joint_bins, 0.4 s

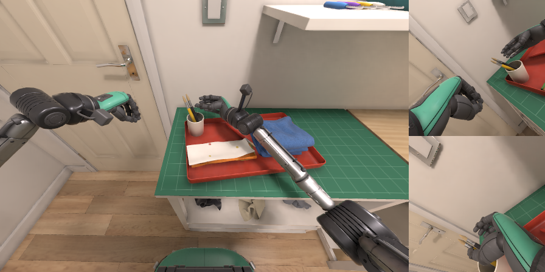R joints 41 24 -36 97 38 -27 93, 641 15 147, 26 96 -10, 95 -27 -16, 38, tips 15 20 125, 22 73 126, 4 73 126, -12 73 121, -27 74 109. L joints 23 59 -6 129 49 -61 24, 531 235 159, 32 -11 -94, -90 27 -34, 0, tips 15 -41 124, 21 -51 125, 4 -51 124, -13 -51 122, -28 -53 109. Torso joints 191. Base. Head 0 36. Camera 170 0 456, 68 0 -73, 0 -100 0

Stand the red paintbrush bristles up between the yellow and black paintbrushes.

125 144 131 138 141 129 126 101 128 128 128 128 128 128 128 128 128 128 128 128 128 128 128 128 128 128 128 128 127 128 0 128 128 128 128 128 128 128 128 128 128 128 128 128 128 128 128 128 128 128 128 128
